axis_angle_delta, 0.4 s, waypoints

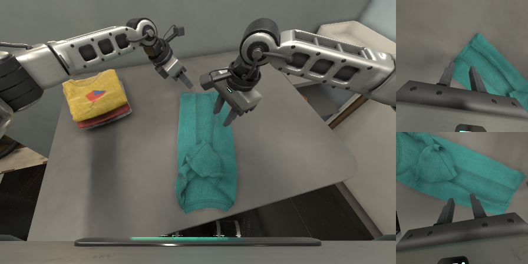R 405 -69 887, 1 19 -98, 83 55 11, 37. L 582 40 863, 17 -49 -86, -87 -48 11, 36. Base. Head 0 56. Camera 111 0 1245, 56 0 -83, 0 -100 0

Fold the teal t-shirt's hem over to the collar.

right position: 6.0 -1.0 -1.0; rotation: 0.37 0.30 -0.88 16.2; gripper: 4.0
left position: 0.2 0.2 -0.2; rotation: 0.23 -0.15 -0.96 12.4; gripper: 3.9
head: 0.0 -0.1
